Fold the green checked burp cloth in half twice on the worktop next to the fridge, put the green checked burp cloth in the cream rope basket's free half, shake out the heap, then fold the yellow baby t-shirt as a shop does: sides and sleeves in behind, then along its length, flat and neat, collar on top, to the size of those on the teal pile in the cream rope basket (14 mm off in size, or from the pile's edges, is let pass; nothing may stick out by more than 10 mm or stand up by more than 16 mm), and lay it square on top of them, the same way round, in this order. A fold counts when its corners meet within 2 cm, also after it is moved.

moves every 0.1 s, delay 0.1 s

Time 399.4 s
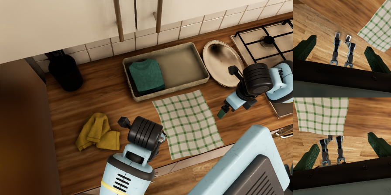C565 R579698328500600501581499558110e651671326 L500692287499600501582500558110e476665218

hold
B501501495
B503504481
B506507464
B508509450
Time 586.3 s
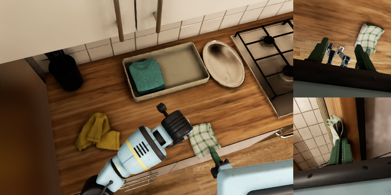C565 R573756304472526593508597475003e636795223 L525713307505599516596491527061e464682252

hold
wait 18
R500495501502500501500 L497499499
R499489502505500502500 L493499498
R499484504508500503500 L490499497
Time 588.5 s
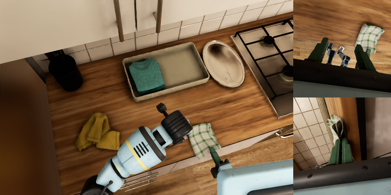C565 R573755304472525593507597476003e636795223 L525713307505599516596491527061e464682252

R498481505509500503500 L488499496500499501500
R499481506506500502500e499497511 L487498496
R499482507 L487498497
R498483508497500500500 L487499497500500501500
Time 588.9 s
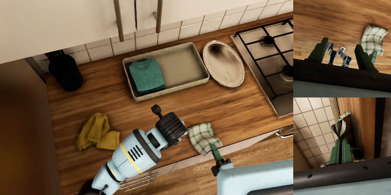C565 R573748306472514595504599487003e635794225 L520712305504599516596492528061e461683249

R497485508493500498500 L487500498501500501503
R497486508492500497500e477487522 L488500498501500501500
R498486509491500497500e483485529 L488499498
R498486510491500497500e487482534 L488499498500500502500
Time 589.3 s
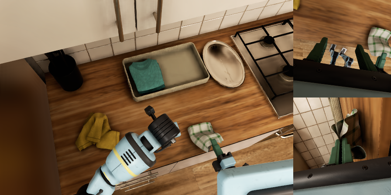C565 R571741310472522593506598479003e627790233 L514712304503599517596492528064e458685246

R498486510491500497500e490479535 L487499498
R498487510491500497500e491478534 L487500498501500501500
R498487510491500498500e492476533 L487499499501500501500
R498487510490500497500e493474532 L487499499501500502500
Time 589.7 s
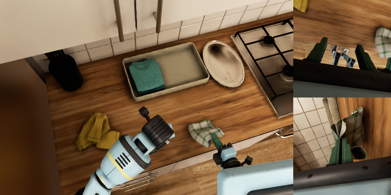C565 R570735314473535589510594466003e622781248 L508711303501598517596494528064e456686244

R498487510490500497500e494472530 L488499499
R498488511490500497500e494471528 L488500498500499501500
R498488511490500497500e495471527 L488500498500499502500
R497488511489500497500e496469525 L488499499
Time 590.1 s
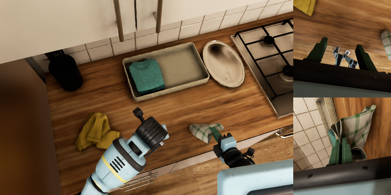C565 R569729319475550583514587453003e620770262 L503711303499598518596496528064e454687241

R498489511490500497500e499470523 L489499499501500502500
R499493506494500498500e511476522 L493500499
R500498502e523482522
Re528483521
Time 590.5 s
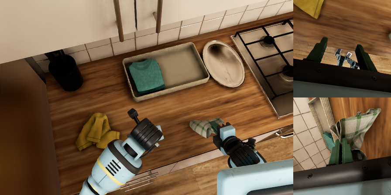C565 R568725322477561576518579441003e621757272 L498711302496598519596498529064e453688239

Re528481520
R500500500e527479518
Re526476517
R501500500e527473516
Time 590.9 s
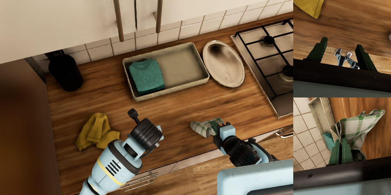C565 R568725323477561576518579442003e633749281 L498711302496598519596498529064e453688239

Re525472514
R501500500499500501500e523470512
Re521468510
Re520466508
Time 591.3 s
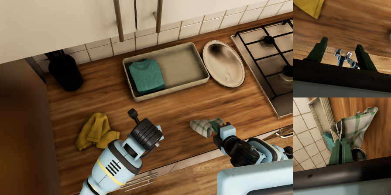C565 R568725322477561576517579442003e644736287 L498711302496598519596498529064e453688239

R500500501500500500500e518464506
R500498502498500499500e512466504 L498500500
R499493506493500498500e501476502 L493500500500500501500
R498490510490500497500e494481501 L489500499
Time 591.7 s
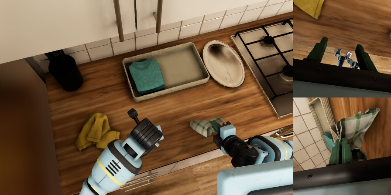C565 R568724323477562575518579441003e651721290 L498711302496598519596498528064e453688239

R497488510489500497500e492480501 L488500499500500501500
R498486509490500498500e491481500 L488499499501499502503
R498486508491500498500 L488498499
R498485509492500498500 L488499499
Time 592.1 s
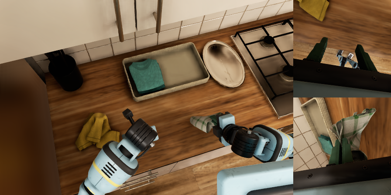C565 R567720327480574564521567429003e648713290 L493711302494598520596500529067e451689237

R498486508493500497500 L487501500
R499485508494500498500 L488499501
R499486506494500498500 L490499501
R500488505495500498500 L492499500
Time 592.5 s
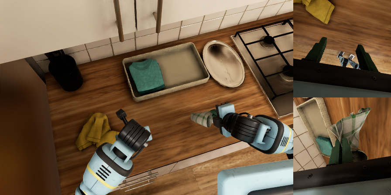C565 R566713331483581556523558422003e643707290 L488710302494598520596500529067e450690235

R500491503496500499500 L494499500
R500495502 L496500500
R500498501499500500500 L498500500
hold
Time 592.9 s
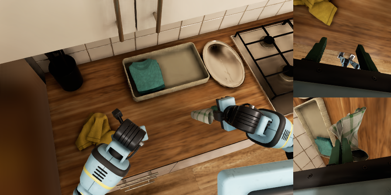C565 R566709332484585551524553419003e640703289 L485710302494598520596500529067e449691234

hold
hold
hold
hold
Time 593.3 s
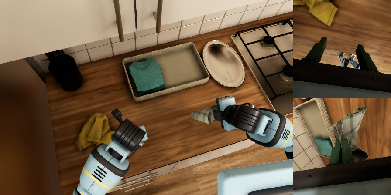C565 R566709332484585550524553419003e639703289 L485710302493598520596500529067e449691234

B505499505
B516497516
B531495530
L500502505 B544494542
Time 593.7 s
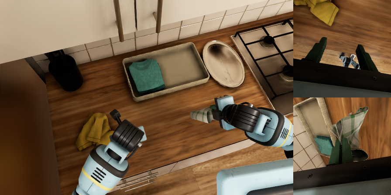C565 R564708333483585551526553419003e638703293 L483709302493598520595500531067e449691234

B553493551
B557492554
B554492552
B547493546
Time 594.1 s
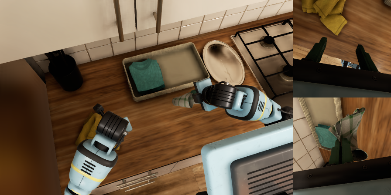C565 R545709352476585547537553423003e624703321 L469710309490598519589500545067e446691235

B535495534
B520497520
R500498497
hold
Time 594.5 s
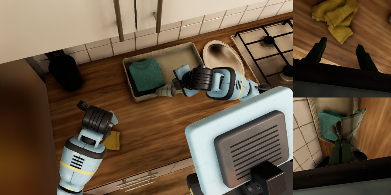C565 R529710363471585544545552428003e611703340 L458710312488598517584500554067e443691236

hold
hold
hold
hold
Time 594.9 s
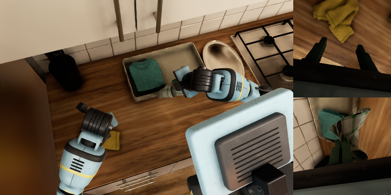C565 R529709361471585544545553428003e611702340 L459710311488598518584500554067e443691235

hold
hold
hold
hold
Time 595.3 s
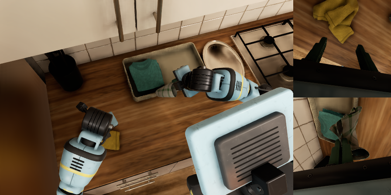C565 R529709362471585544545553428003e611703340 L459710311488598518584500554067e443691235

R504500505501501500500
R509500511
R514500517502502501500
R517500521503503502500
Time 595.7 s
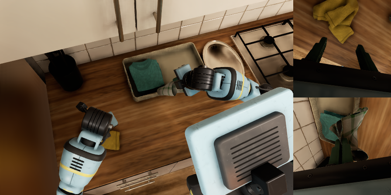C565 R531709364472584545545554428003e613703341 L459710311488598518584500554067e443691235

R516500522503503501500
R515500522502503501500
R515500522503504501500
R514500522503503501500
